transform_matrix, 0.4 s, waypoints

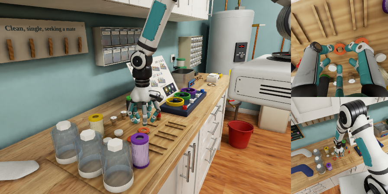R 513 160 74, 1 0 -100, 84 54 0, 57, tips 0 -37 147, 35 -11 147, 21 30 147, -21 30 147, -34 -11 147. Base. Camera 23 648 416, 66 -68 -33, -72 -69 -3
matrix: -0.535 0.845 0.005 0.513 0.845 0.535 0.000 0.160 -0.003 0.004 -1.000 0.074; gripper: 0.057; thumb: 0.000 -0.037 0.147; index: 0.035 -0.011 0.147; middle: 0.021 0.030 0.147; ring: -0.021 0.030 0.147; little: -0.034 -0.011 0.147
base: 0.000 0.000 0.000

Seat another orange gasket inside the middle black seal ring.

matrix: -0.543 0.840 0.002 0.513 0.840 0.543 -0.001 0.160 -0.002 0.001 -1.000 0.062; thumb: 0.000 -0.036 0.147; middle: 0.021 0.029 0.147; little: -0.035 -0.011 0.147
